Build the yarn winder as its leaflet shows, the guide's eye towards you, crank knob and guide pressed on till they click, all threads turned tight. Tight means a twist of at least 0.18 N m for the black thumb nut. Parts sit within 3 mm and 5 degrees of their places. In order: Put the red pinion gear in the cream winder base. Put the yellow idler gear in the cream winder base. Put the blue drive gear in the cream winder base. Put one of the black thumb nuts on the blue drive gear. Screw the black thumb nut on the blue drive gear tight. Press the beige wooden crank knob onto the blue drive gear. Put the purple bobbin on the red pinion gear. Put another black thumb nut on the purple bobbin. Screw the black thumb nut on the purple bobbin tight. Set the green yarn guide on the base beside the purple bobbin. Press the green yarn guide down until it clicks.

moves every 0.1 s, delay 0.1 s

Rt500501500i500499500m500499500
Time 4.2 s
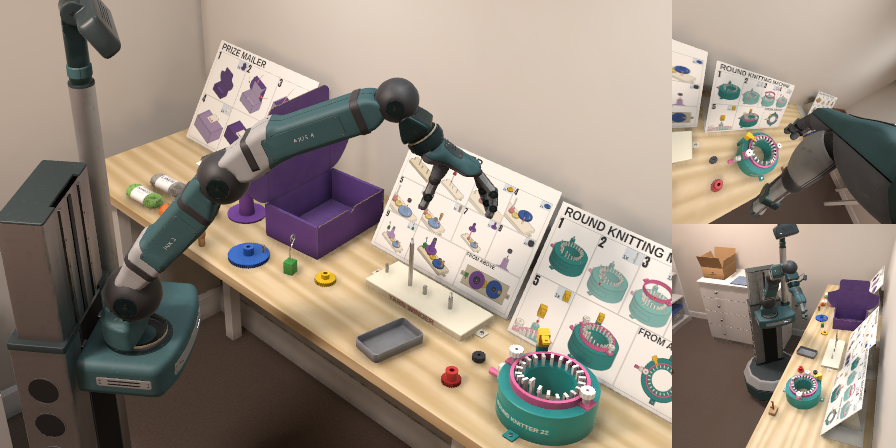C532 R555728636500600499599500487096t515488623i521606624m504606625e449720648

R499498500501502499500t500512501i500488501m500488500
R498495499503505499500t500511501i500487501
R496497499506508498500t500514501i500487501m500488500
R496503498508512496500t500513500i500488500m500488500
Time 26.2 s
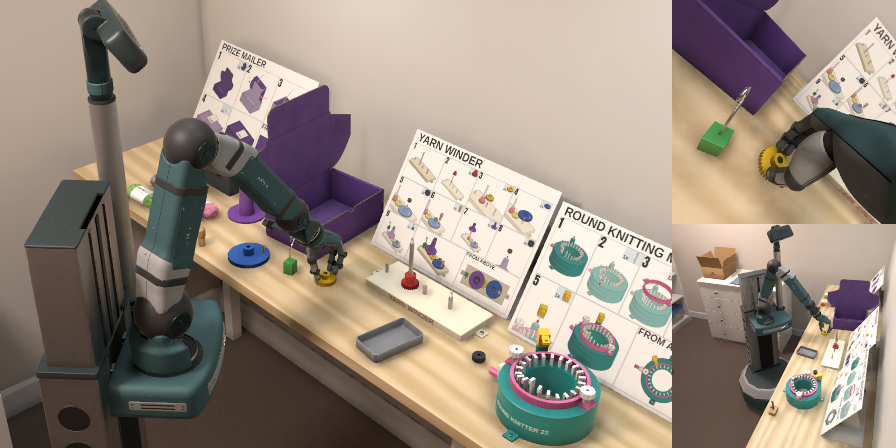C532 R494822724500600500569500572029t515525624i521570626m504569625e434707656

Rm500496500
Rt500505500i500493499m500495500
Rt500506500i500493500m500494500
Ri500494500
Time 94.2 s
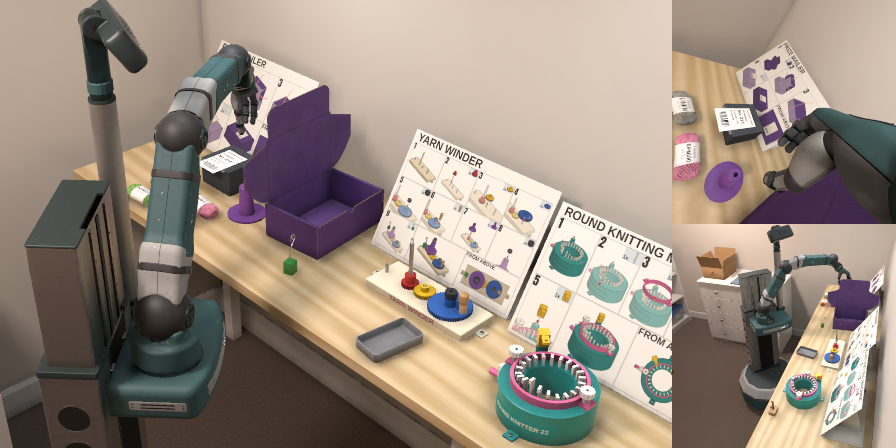C532 R445767797500600500519500598043t515518625i521576625m504576625e426716681

R497551504
R498546502500500500500
R498536500
R499523500
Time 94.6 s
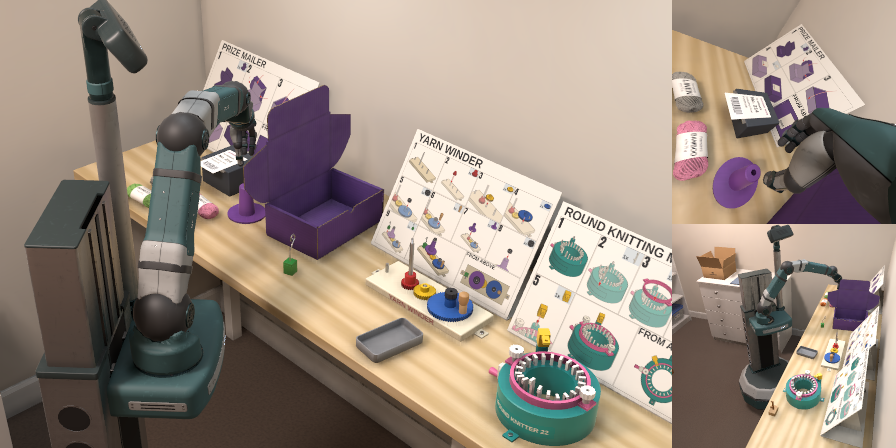C532 R443787799500600500519500598043t515518625i521576625m504576625e426718685

R500512500
hold
hold
hold
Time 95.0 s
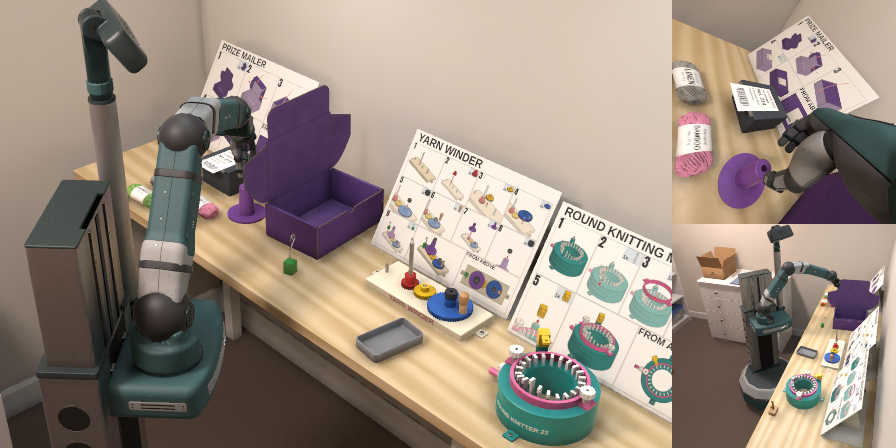C532 R443796799500600500518500598043t515518625i521576625m504576625e426719686

hold
R501513499
R501527498
R501530499500499499500
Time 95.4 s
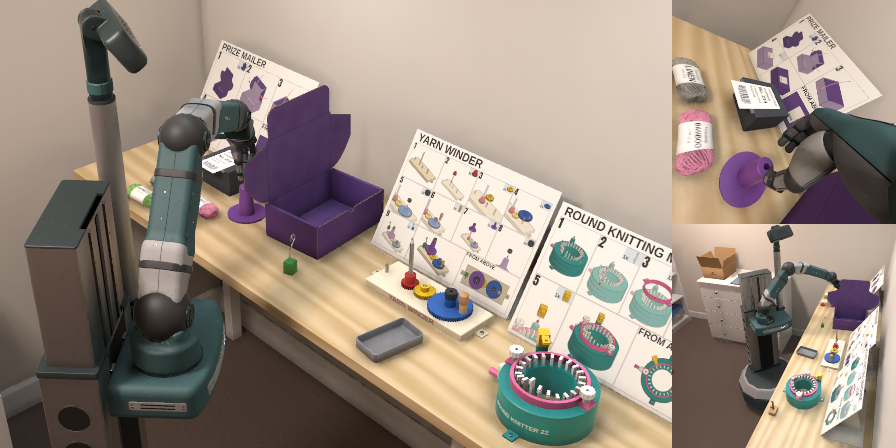C532 R443798799500600500518500598043t515518625i521576625m504576625e426719687

R501525499
R500516499
R500509500
hold
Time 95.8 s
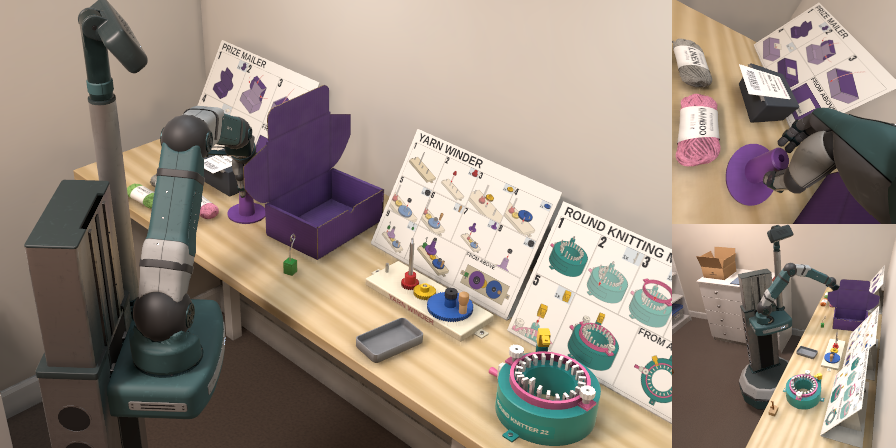C532 R443809799501600500518500598043t515518625i521576625m504576625e427722690

hold
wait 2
Rt500505500i500495500m500495500
hold
Rt500505500i500495500m500495500
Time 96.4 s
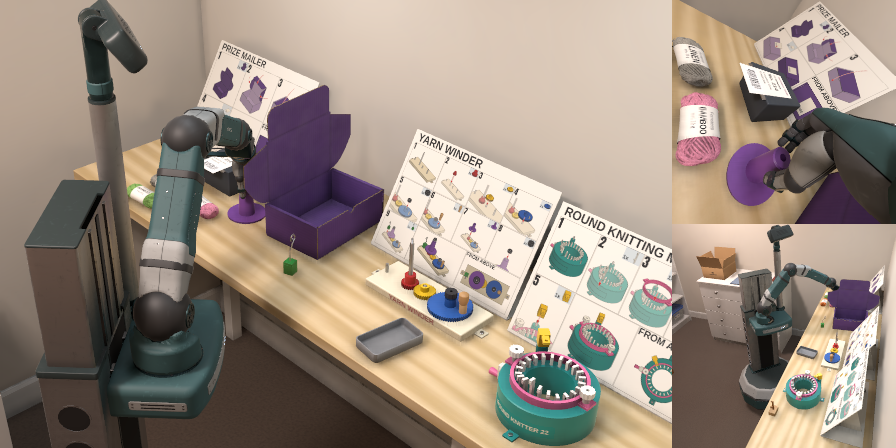C532 R443810799500600500518500598043t515518625i521576625m504576625e427722690

Rt500505500i500495500m500495500
Rt500505500i500495500m500495500
Rt500505500i500495500m500495500
Rt500500499i500501500m500495500
